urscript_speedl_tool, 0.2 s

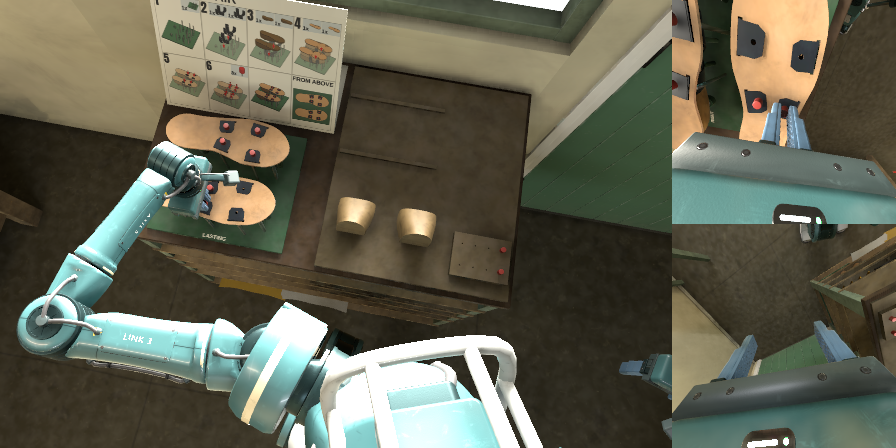R 560 913 -45, 1 100 0, -88 1 48, 80. L -273 980 308, 0 100 0, -19 0 -98, 10. Base. Camera 1951, 0 97 26, 100 0 0

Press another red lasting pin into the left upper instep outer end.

speedl(in_tool([0.000, 0.000, 0.000, 0.00, 0.00, 0.00]), a=5) # right
rq_move(68) # right
speedl(in_tool([0.001, 0.002, 0.044, 0.00, 0.00, 0.00]), a=5) # left
rq_move(254) # left
set_base([0.000, 0.000, 0.00])
